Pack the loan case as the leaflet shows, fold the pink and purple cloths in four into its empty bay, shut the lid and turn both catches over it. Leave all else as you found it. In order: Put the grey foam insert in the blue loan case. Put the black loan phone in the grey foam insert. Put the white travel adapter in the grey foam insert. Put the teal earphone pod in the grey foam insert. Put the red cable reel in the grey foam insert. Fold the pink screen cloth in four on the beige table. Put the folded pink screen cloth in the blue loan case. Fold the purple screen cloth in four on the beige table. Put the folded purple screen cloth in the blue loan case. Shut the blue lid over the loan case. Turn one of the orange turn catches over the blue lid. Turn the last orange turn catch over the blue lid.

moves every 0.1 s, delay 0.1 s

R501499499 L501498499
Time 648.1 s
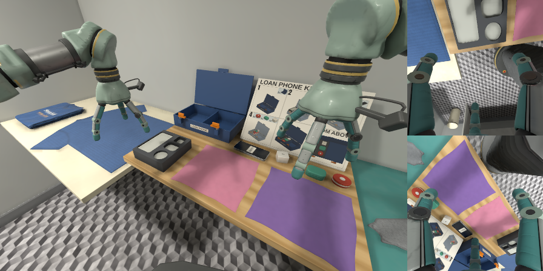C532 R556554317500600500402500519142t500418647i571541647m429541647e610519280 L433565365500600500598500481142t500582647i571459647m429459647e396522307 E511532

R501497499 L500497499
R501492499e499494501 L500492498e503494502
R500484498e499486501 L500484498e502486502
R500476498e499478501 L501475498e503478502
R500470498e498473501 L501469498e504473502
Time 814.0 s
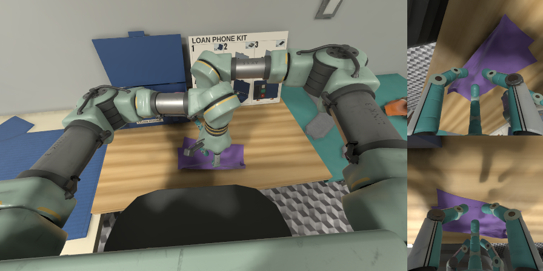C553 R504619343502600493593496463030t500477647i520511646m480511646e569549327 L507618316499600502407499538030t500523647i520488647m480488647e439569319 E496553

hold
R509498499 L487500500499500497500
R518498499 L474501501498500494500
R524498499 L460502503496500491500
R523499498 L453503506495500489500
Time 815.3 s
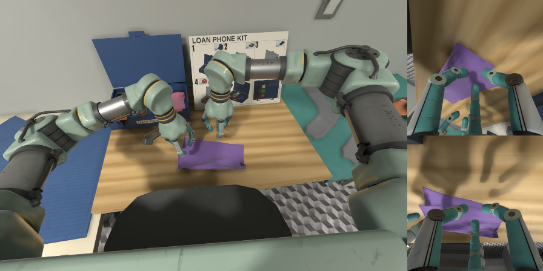C553 R513619343501600493593496462030t500477647i520511646m480511646e578549326 L481625328524597490410526536030t500523647i520488647m480488647e404581305 E496553

L500513499
hold
hold
hold
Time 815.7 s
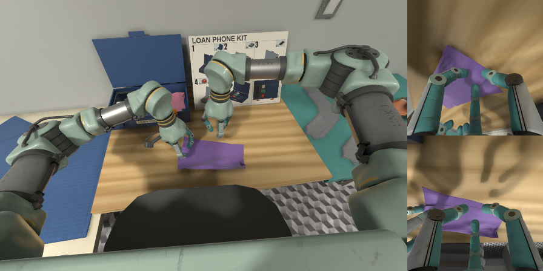C553 R512619343501600493593496462030t500477647i520511646m480511646e578549326 L480630329524597491410526536030t500522646i520488647m480488647e404583304 E496553

L501500500
L501500503
L502500508t500502501
L503499511t500503501
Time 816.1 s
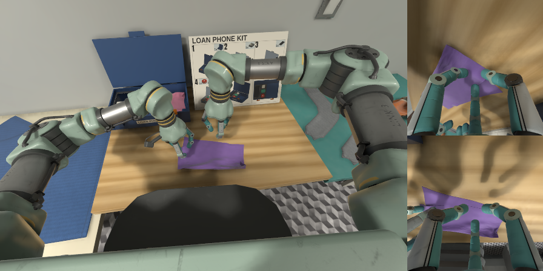C553 R512619343501600493593496462030t500477647i520511646m480511646e578549326 L480630330524597491410525536029t500521646i520488647m480488647e404583305 E496553

L503500513
L504500513t500504501
L503500514t500504501
L503500514t500505501
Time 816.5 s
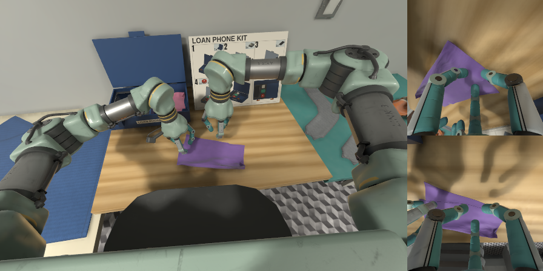C553 R512619343501600493593496462030t500477647i520511646m480511646e578549326 L481631335524597491410526536029t500521646i520488647m480488647e406582306 E496553

L503500513
L502500508t500505502
L501500504
hold
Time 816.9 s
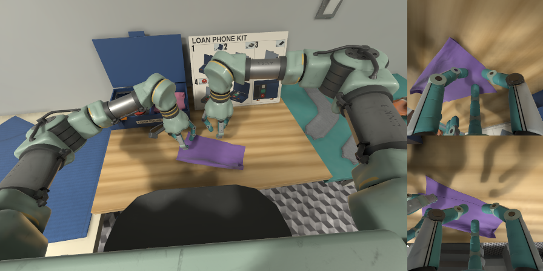C553 R512619343501600493593496462030t500477647i520511646m480511646e578549326 L482630339524597491410526536030t500523646i520488647m480488647e408581308 E496553

hold
hold
R510502493499500503500 L502492501
R520505486497500507500 L505485504
R531509478495500511500 L511485511
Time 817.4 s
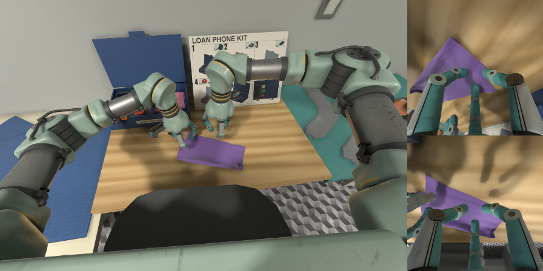C553 R514619342500600492593497463030t500477647i520511646m480511646e579549325 L482630339524597491410526536032t500525647i520488647m480488647e409581308 E496553

R537511474494501513500 L518490517t500498500
R537513474494501512500 L522498521t500497499
R533514477495501511500 L522502521
R522515484497500508500 L515508516
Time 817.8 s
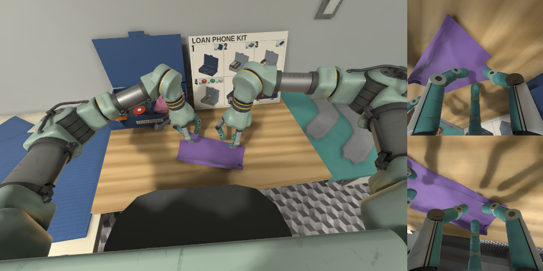C553 R525623334486598486592508462030t500477647i520511646m480511646e596555318 L487627345524597490410526536031t500524647i520488647m480488647e414578311 E496553

R512515490 L508513509500500500500
R504515495499500502500 L502512503
R500514498
R499509499 L499502499
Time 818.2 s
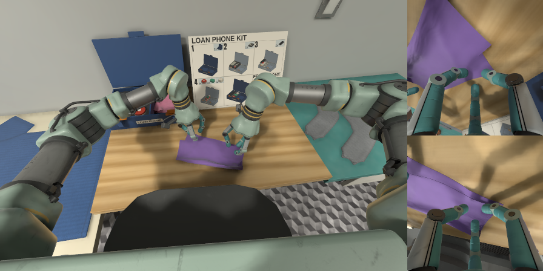C553 R529629331480597483591512461030t500477647i520511646m480511646e604560313 L490631349524597490410526536029t500522646i520488647m480488647e420579313 E496553

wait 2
Lt500503502
Ri500501501 Lt500504502
hold
Lt500505502
R499500498i501501501
R501501498 L500500499t500506502
R504501497
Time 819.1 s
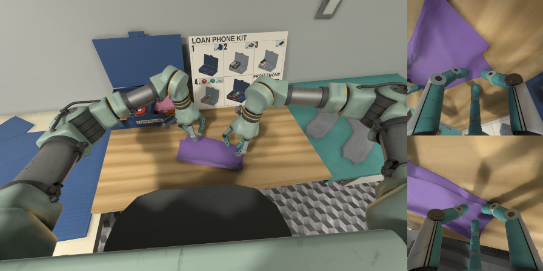C553 R529630331480597483591512461029t500477647i519511646m480511646e604562313 L491631349523597491410525536029t500521646i520488647m480488647e420579313 E496553

R507500496 Lt500506503
R509500495i502503501 L499500499t500506503
R509501495 Lt500507503
R509501495i503504501 Lt500507502
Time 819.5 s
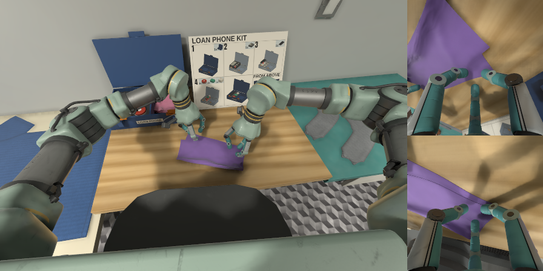C553 R531630330480597484591512461029t500477647i518510646m480511646e606562312 L491630349524597490410525536029t500522647i520488647m480488647e420579313 E496553

R509501495
R509501495i504505502 L499500499
R508501496i505505502 Lt500507502
Ri505506503
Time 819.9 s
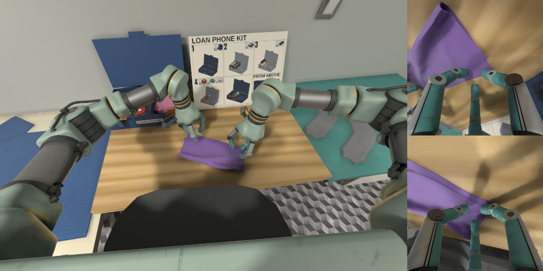C553 R534631329480597484591512461028t500477647i518509645m480511646e609562310 L491630349524597490410526536030t500522647i520488647m480488647e420579313 E496553

Ri506506503
Ri507507503
hold
Ri508508504
R500499499i508509504 L498498499
R500489499 L498489498
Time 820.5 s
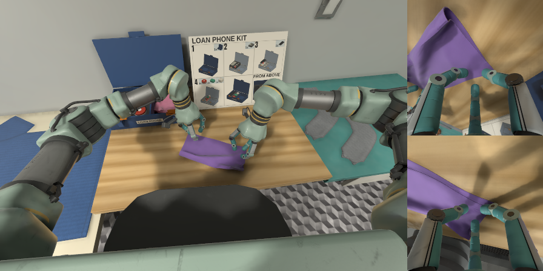C553 R535631329480597484591512461028t500477647i518509645m480511646e610562309 L491630349524597490410526536030t500523647i520488647m480488647e420579313 E496553

R499479501500501499500i509509504 L499478494500502501500
R493476508501506496500 L502475479502506503500
R486478515502511494500i500499500 L505479462505511505500t500496499
R480485521502515492500i495495498 L507486447506515507500t500495498
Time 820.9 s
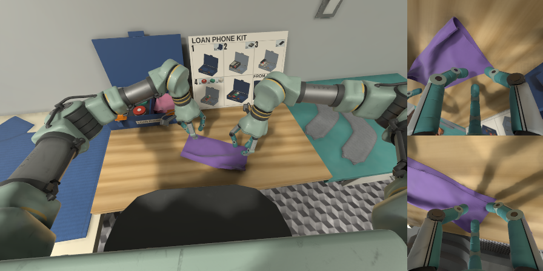C553 R534625330482597485590510458036t500477647i526518649m480511646e609559309 L491624345521597490411523540034t500529649i520488647m480488647e419576314 E496553

R478489524502517491500i494494498 L508490441507517508500t500495498
R475493522502517490500i496496498 L513493441507518509500
R474495517503517490500i498498499 L519496445507517509500
R471499507503515491500 L528500455506515508500t500499500
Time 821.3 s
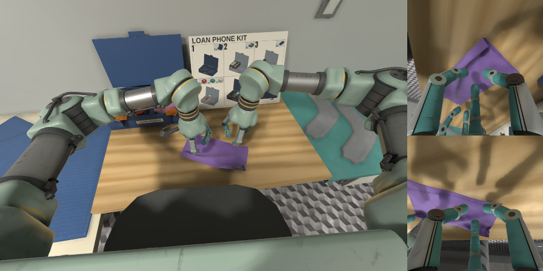C553 R528622338490599489581502442031t500477647i521512647m480511646e600556316 L495622327511599496419511558031t500524647i520488647m480488647e419572315 E496553

R470502498502513493500 L535503465505513507500
R473504492502510494500 L535505474503511506500
R478503491501508496500 L529504482503508504500
R486502493 L518502489502505503500
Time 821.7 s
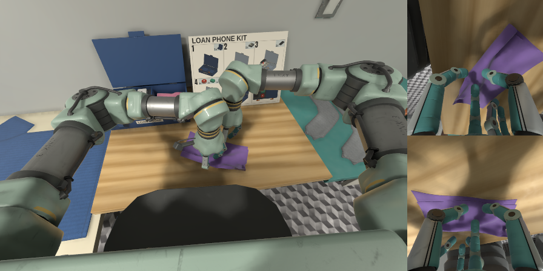C553 R518623338497600493572497430030t500477647i520512647m480511646e588555322 L505623315502600501429501570030t500523647i520488647m480488647e433570318 E496553

hold
L502499497500501500500
hold
L499499499
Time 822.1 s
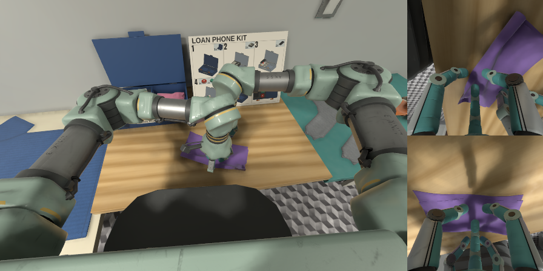C553 R516624337498600493570497428030t500477647i520512647m480511646e584556323 L508623314500600502431499572030t500523647i520488647m480488647e439569319 E496553

hold
R502503499500501499500t500494500i505502500m495503501 L501504500t500506500i505497500m495497500
R506512499500502499500 L504513500500502500500
R507520500500503500500m495503500 L506520500
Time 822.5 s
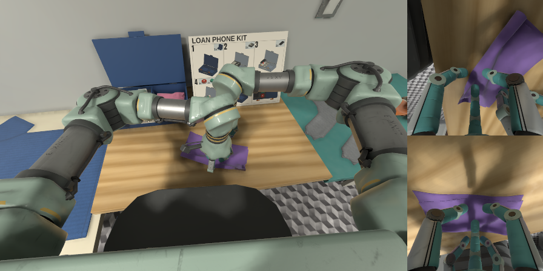C553 R516624337498600493569496428035t500474647i522513647m478512647e584556323 L509624314501600502431499572035t500526647i522487647m478487647e439569319 E496553

R505523500 L504523500500502500500
R502518500 L502518500
R501510499 L500511499
hold
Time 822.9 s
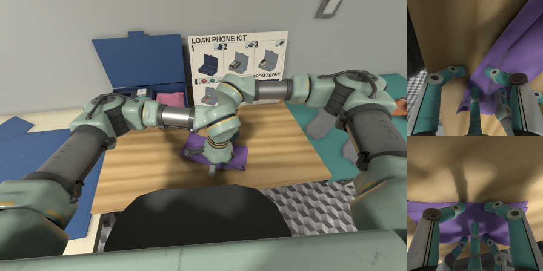C553 R518631338498600493568496426042t500471647i525514647m475515646e585561322 L510631314500600501432499574042t500529647i525485647m475485647e440574318 E496553

hold
hold
Rt500505500i495498500m504498500 Lt500495500i495503500m504503500
L499500500
R499501498t500505500m504498500 Lt500495500
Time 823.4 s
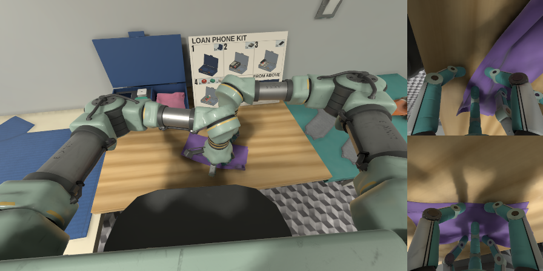C553 R518632338498600493568497426041t500472647i524514647m475514646e586561323 L510632314501600502432499574041t500528647i525486647m475486647e440574318 E496553

Rt500505500i496497500m504498500 L500501501t500495500i495503500m504502500
Rt500505500i496497500m504498500 Lt500495500i495503500m504502500
R500501498t500505500i496497500m504497500 L500500501t500495500m504502500
Rt500505500i496497500m504497500 Lt500495500i495503500m504503500
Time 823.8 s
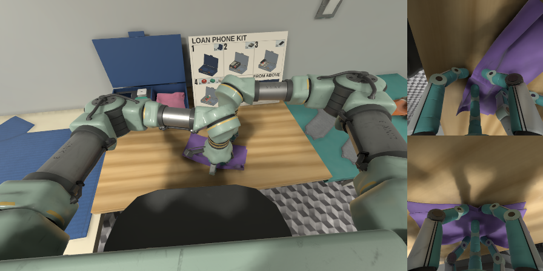C553 R518632338497600494568497426028t500479646i519511646m480512647e586561323 L510632315501600502432499574028t500522646i519489647m480488646e440574318 E496553

Rt500504500i496498500m504497500 L500500501t500495500i495503500m504503500
R500501498t500504500i496498500m504498500 L500501500t500496500i495503500
Rt500504500i496498500m505498500 L500501500t500496500i495503500m504503500
Rt500504500i497498500m505498500 L500501500t500496500i495503499
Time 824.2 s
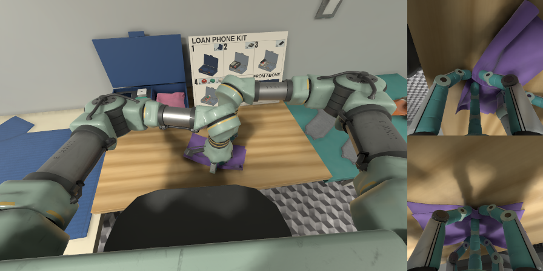C553 R518632338497600493568497426018t500484646i514509646m484509647e586561322 L511632315501600502432499574017t500516646i514492647m485491646e440574318 E496553

R500502498t500504500i497497500m505497499 L500500501t500496500i495503499m504502500
Rt500504500i496497500m505497499 Lt500496500i495503499m504502500
R500501499t500504500m505497499 L500501501t500496500i495502500m504503500
Rt500504500i496497500m505497500 Lt500495500i495502500m504503500
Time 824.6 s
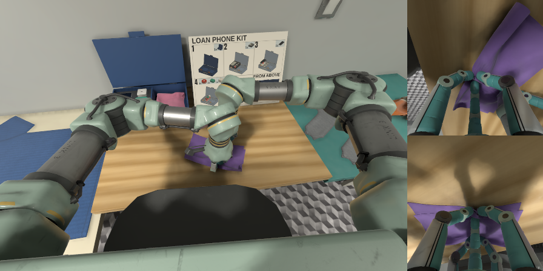C553 R518632338497600493568497426010t500488646i511507647m488507647e586561323 L511632316501600502432499574008t500512646i510495647m488492646e441574318 E496553

Rt500505500i496497500m505497500 L499501500t500495500i494503499m504503500
R500502498t500501500i495496500m506497499 L499501500t500498500i493503499m505503500
Rt500507497i492494496m510494495 Lt500500499i497501498m506504499
Rt500521488i475485482m526485481 Lt500491495i488507493m510507494
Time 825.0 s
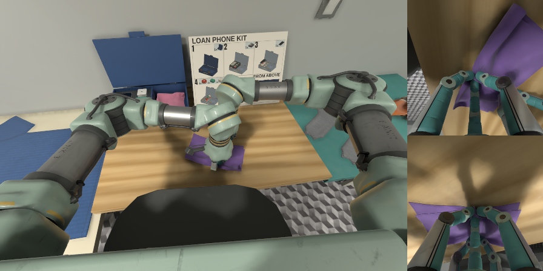C553 R518631338497600493568497426007t500490648i509506648m489506648e586561323 L511631317501600502433499574005t500510648i509495649m490493648e441574319 E496553

Rt500532478i464479465m538479465 Lt500477487i472516479m525515481
Rt500535473i460477458m541477458 Lt500466477i461522463m536521465
Rm540477459 Lt500465474i460524457m538523459
Rt500533474i461477459
hold
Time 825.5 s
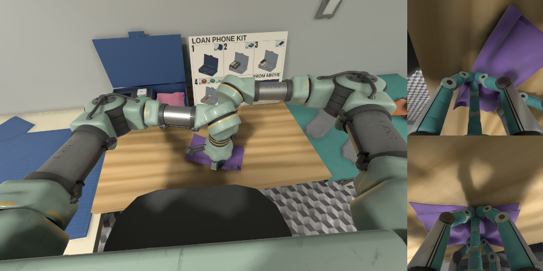C553 R518632338497600493568497426003t500492646i509505647m492505647e586561323 L511632317501600502432499574002t500508646i507494648m492493647e441574319 E496553

R500500499 L499499499
R500494499 L499493499
R500488499 L499488499
R499483499 L500484499
R499483498 L500484499
hold
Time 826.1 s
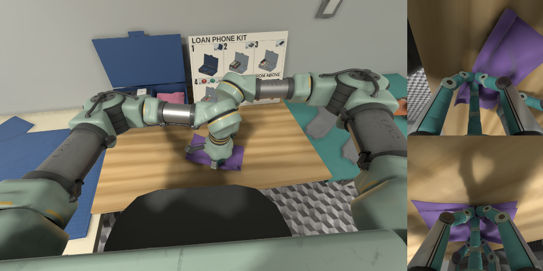C553 R518629337498600493568496426002t500492646i509505647m492505647e586559322 L511629316501600502432499574002t500508646i507494648m492493647e441572318 E496553

L499494498
hold
hold
hold
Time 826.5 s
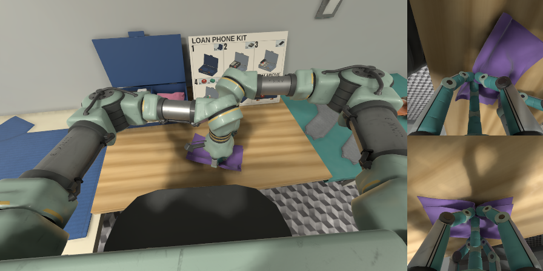C553 R518627337498600493568497426002t500492646i509505647m492505647e586558322 L511626316501600502432499574002t500508646i507494648m492493647e441570319 E496553

R500484499500503499500 L498485500500503500500
R502469498500507499500 L497470500500507500500
R503454498501510500500 L495454501500510500500
R503448496500512500500 L494447500500512500500
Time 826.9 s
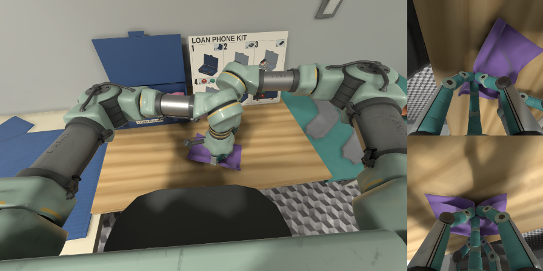C553 R518621337498600493564496423002t500492646i509505647m492505647e586555322 L510621316501600501436499577002t500508646i507494648m492493647e441567319 E496553

R502444497500514500500 L493443501500514500500
R498443497500516500500t500532475i460478459 L488444503500516500500
R487449501501521501500 L473450510501521501500
R473457504502527501500 L456458517502527501500
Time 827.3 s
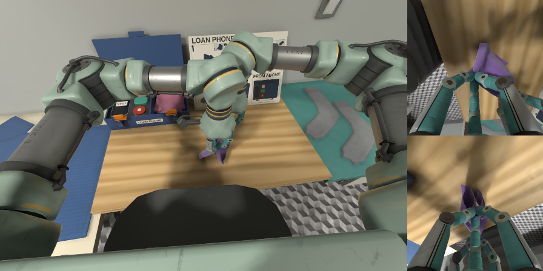C553 R519603337496600494550497414002t500493646i509504647m492505647e588545322 L508603318501600502450499586002t500508646i507495648m492494647e438553321 E496553

R459473507502531501500 L440473523502531502500
R449486508502533501500 L431487527502533502500
R444496509503534502500 L427497529503534502500
R442500509503534502500 L428500531503534502500
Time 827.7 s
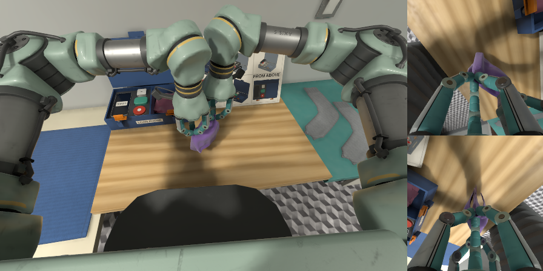C553 R506594340494600498517499401002t500493646i510504647m493505647e579541325 L488594326500600504483496598001t500508646i507495648m492494647e422541318 E496553

R442501508503534502500 L429500531503534502500
R442502509504533502500 L432500533503533502500m538523460
R449504517505528502500 L441503538504528502500
R458507528506522503500 L453506544505522503500
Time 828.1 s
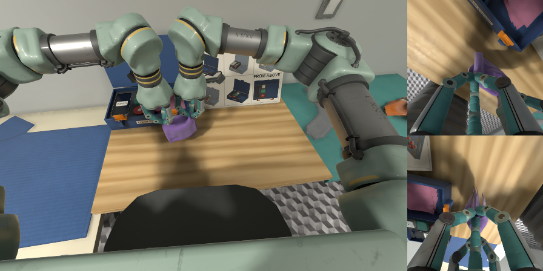C553 R486595343493600505478503402001t500493646i510503647m493505647e562543328 L465595337501600507521493597001t500507646i506495647m492494647e401537309 E496553

R473510540506513503500 L470510549507514503500
R485512547506506502500 L483512552507507502500
R493514550507502501500 L492514551507502502500
R495515549507500501500 L495515549507500501500
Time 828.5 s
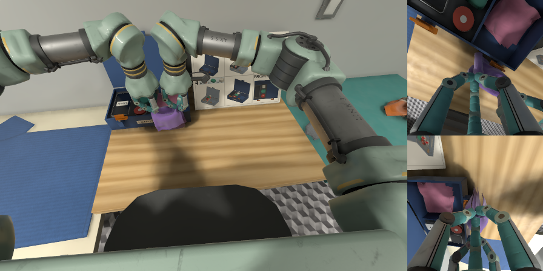C553 R477598357492599512463508407001t500493646i510503647m493505647e550545329 L454598354500599514537487592001t500507646i506495647m492494647e396537306 E496553

R495517544507500501500 L495517544507500501500
R495519540507500501500 L495519540507500501500
R496521536508500501500 L495522536507500501500
R497522533508500501500 L496522533507500501500
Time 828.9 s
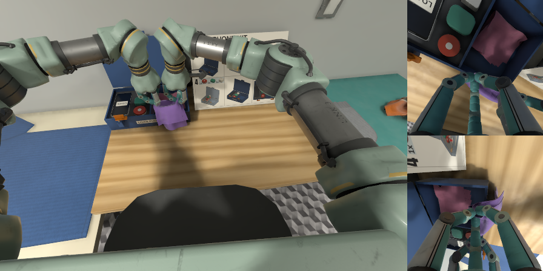C553 R474605373491598520463515408001t500493646i510503647m493505647e543549328 L452605370499598521537481591001t500507646i506495647m492494647e401542309 E496553

R497522531507500501500 L497522531507500501500
R497521531506500501500 L497520531507500501500
R497519530506500501500 L497519530507500501500
R497516530506500502500 L497517529506500501500
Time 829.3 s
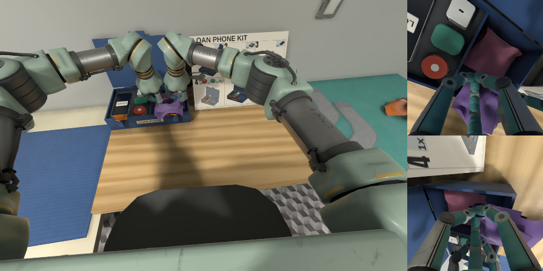C553 R473613384490596527463521409001t500493646i510503647m493505647e537554327 L450612381498596528537475589001t500507646i506495647m492494647e405548311 E496553

R497514529506500501500t500531476 L497515528506500501500
R497513527506500501500 L497513528505500501500
R498511523505500501500 L498510524505500501500
R498509520504500501500 L498508520504500501500
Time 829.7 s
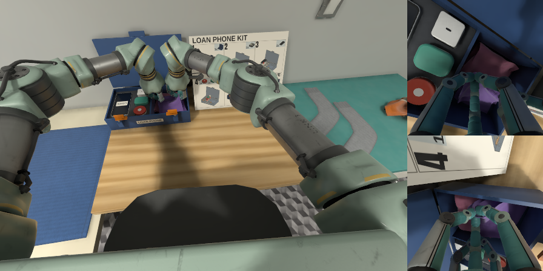C553 R471618395489594533463526411001t500493646i510503647m493505646e528558325 L449618392497594534537470588001t500507646i506495647m492494647e410553314 E496553

R499506515504500501500 L499507516504500501500
R501504507e457501481
Re475501488 L501501504e507509503
hold
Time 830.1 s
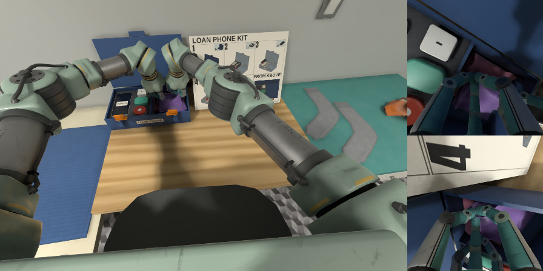C553 R470620401487592536463529412001t500493646i510503647m493505646e516560320 L448621397496593537538467587001t500507646i506495647m492494647e414556315 E496553

hold
L501498499
hold
hold
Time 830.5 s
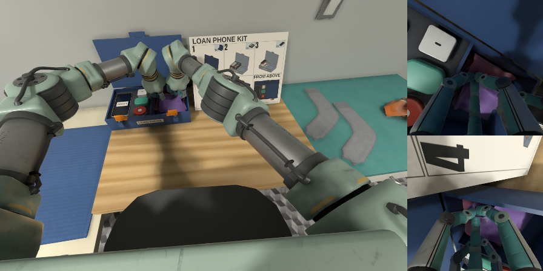C553 R470622401488593536463529412001t500493646i510503647m493505646e512560318 L449621397496593537538467586001t500507646i506495647m492494647e414558315 E496553

hold
hold
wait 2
L502498499
hold
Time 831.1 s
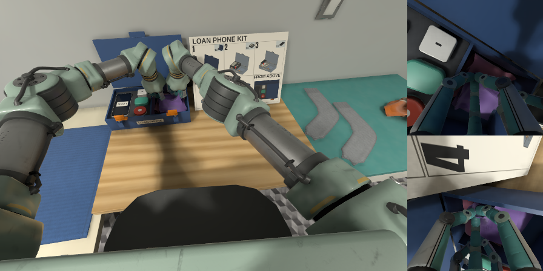C553 R470622401488593536463529412001t500493646i510503647m493505646e513560318 L448621397496593537538467587001t500507646i506495647m492494647e414557315 E496553

L503498498
R503498495
hold
hold
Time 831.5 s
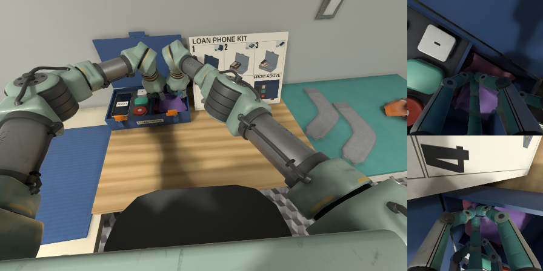C553 R470622401488592536463529412001t500493646i510503647m493505646e514561319 L449621397496593537538467586001t500507646i506495647m492494647e414557315 E496553

R503495495 L501495498i462524458
R503492495t500525482i465483469m531481470 L502492498t500478484i471519471m529518473
R503489495t500508494i483493488m513491489 L503490498t500507497i499503492m501502493
R503488494t500492500i501504498m495502499 L503489497t500530501i528486500m474486500
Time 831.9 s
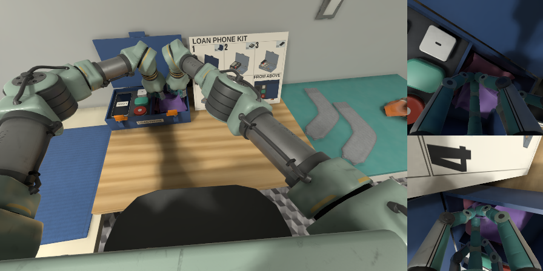C553 R470621401488592536463529412001t500493646i510503647m493505646e515561319 L449620397497593537538467586001t500508646i506495647m492494647e414557315 E496553

R504487493t500489501i505507499m491504500 L502488496t500536501i535481500m468482500
R505484490t500488502i506508500m490504501 L501485494500500500500t500534502i535480503m467481503
R507475485i506505501e532492513 L500478489t500516500i518490500m483490500
R510466479t500498501i503501501m497501501e539485516 L498469482i509494500m494497500
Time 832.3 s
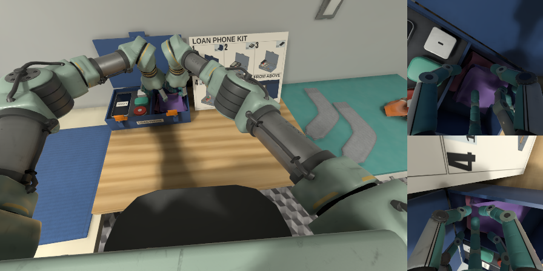C553 R470616400488592536463530412019t500482647i515509646m485509646e520561321 L449616396497593537537467586070t500544647i536479647m462478647e413555315 E496553

R514458473500499499500t500501500 L496459476i502499500
R516455467499495499500i499499500m501500500 L495452473501501501500
R518459461498485496500 L493445478503505504500t500499500i499501500m501500500
R519468457496474493500 L491441485506510508500
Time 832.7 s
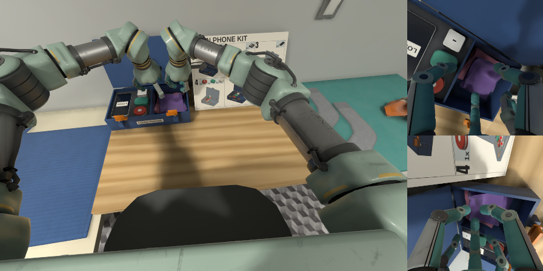C553 R474603391488592536466530411021t500482647i516509647m484509647e536555327 L448603389497592538538466586077t500547647i541477647m459477647e406547312 E496553

R520481456495464491500 L488437497511516513500i499500500
R519491458494460490500 L486437507514520516500
R517497459494458490500 L485438514516523518500
R516500460494457489500 L485442515515523518500
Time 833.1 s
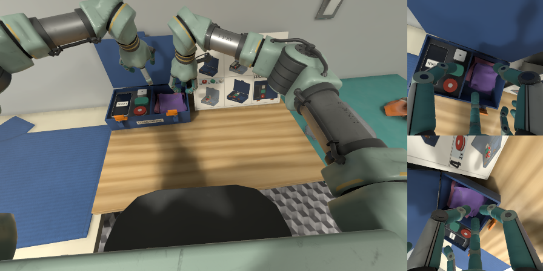C553 R481597377485595526506527404020t500482647i515509647m484509647e550549329 L443582389492586551558463572076t500546647i540477647m460477647e400534308 E496553

R516501461494457489500 L487451513513520516500
R516501461494457489500 L489462510511515512500
R516501461494458489500 L494476505507509507500
R516500461494458490500
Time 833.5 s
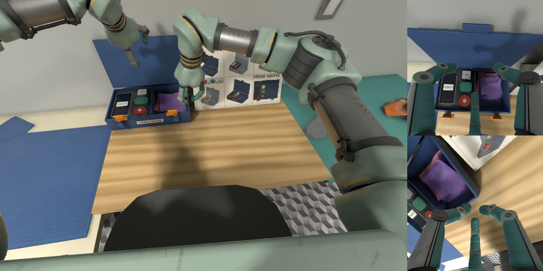C553 R486598364488598513555517418020t500482647i515509647m484509647e557545329 L438566394490576565579466551076t500546647i540477647m460477647e397526304 E496553

R515501463495460490500
R515501465495463491500
R512501471496469492500
R509500478497476494500e498496500
